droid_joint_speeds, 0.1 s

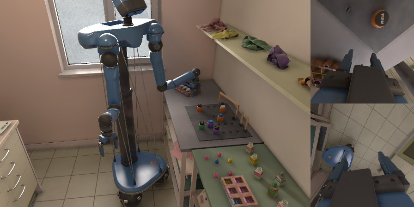R joints 45 1 116 0 -113 -45, 336 -470 992, 5 -5 -100, 0 -100 5, 94. L joints 58 2 112 0 -113 -66, 269 521 975, 0 1 -100, -13 -99 -1, 54. Torso joints 800. Base. Camera 1309 -1026 1947, -61 61 -50, 71 70 -2

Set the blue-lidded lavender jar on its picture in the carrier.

[0.00, 0.00, 0.00, 0.00, 0.00, 0.00, 0.00, -0.66, 0.09, -0.11, -0.03, -0.03, 0.80, 0.43, 0.000, 0.000, 0.000, 0.00]
